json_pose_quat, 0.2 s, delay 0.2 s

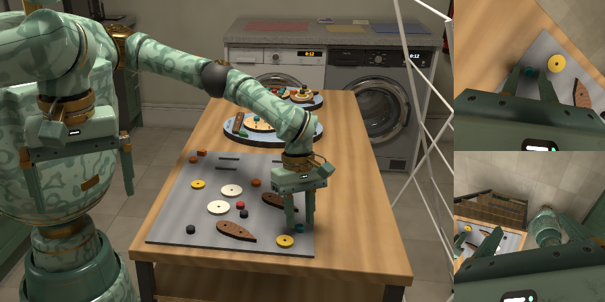R 481 -284 267, 0 0 -100, -65 -76 0, 110. L 671 106 35, 16 -16 -97, -68 -74 1, 36. Base. Camera 912 -631 594, -44 77 -45, 87 49 -2
{"right": {"position": [0.481, -0.284, 0.267], "rotation": [0.001, -0.939, 0.344, -0.002], "gripper": 0.110}, "left": {"position": [0.671, 0.106, 0.035], "rotation": [0.047, 0.926, -0.359, 0.103], "gripper": 0.036}, "base": [0.000, 0.000, 0.000]}

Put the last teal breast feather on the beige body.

{"right": {"position": [0.481, -0.283, 0.267]}, "left": {"position": [0.672, 0.106, 0.024], "rotation": [0.047, 0.926, -0.359, 0.105], "gripper": 0.000}}
